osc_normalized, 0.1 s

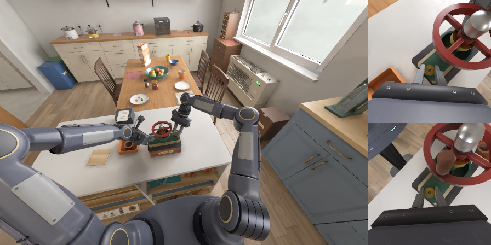R 508 -70 120, -38 40 -83, 73 68 0, 26. L 511 87 123, 38 -40 -84, -74 -68 -1, 24. Base. Camera 52 -17 720, 66 -15 -73, -22 -98 0

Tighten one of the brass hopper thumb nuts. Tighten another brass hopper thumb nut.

[0.000, 0.000, 0.000, -0.001, 0.000, -0.250, 0.69, 0.002, 0.000, 0.003, -0.005, 0.004, -0.252, 0.69, 0.000, 0.000, 0.000]
